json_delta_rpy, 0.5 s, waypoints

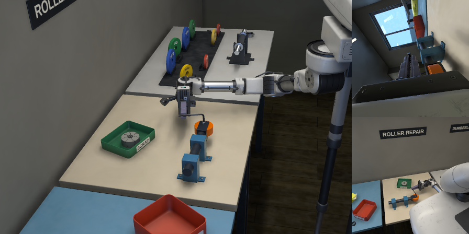R 712 -82 125, 2 100 0, -1 0 -100, 5. Base. Camera 674 1361 984, 4 -86 -52, -100 -2 -5

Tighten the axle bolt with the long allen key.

{"arm": {"position": {"x": -2.8, "y": -8.4, "z": -2.4}, "rotation": {"roll": -0.3, "pitch": -1.0, "yaw": -5.7}, "grip": 0.00}}
